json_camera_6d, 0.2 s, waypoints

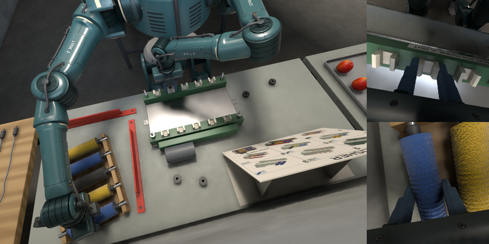R -294 317 572, -8 56 83, -45 -76 47, 42. L -55 -146 765, 6 46 89, 97 -23 5, 29. Base. Camera 1491, -7 -46 -89
{"right": {"position": [-0.294, 0.317, 0.572], "rotation": [-0.892, 0.332, -0.308, -0.446, -0.761, 0.471], "gripper": 0.042}, "left": {"position": [-0.055, -0.146, 0.765], "rotation": [-0.223, -0.860, 0.458, 0.973, -0.225, 0.051], "gripper": 0.029}, "base": [0.000, 0.000, 0.000]}

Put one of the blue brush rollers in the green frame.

{"right": {"position": [-0.294, 0.317, 0.573], "rotation": [-0.892, 0.331, -0.309, -0.445, -0.761, 0.471], "gripper": 0.031}, "left": {"position": [-0.055, -0.145, 0.766], "rotation": [-0.224, -0.863, 0.453, 0.973, -0.222, 0.057], "gripper": 0.044}, "base": [0.000, 0.000, 0.000]}
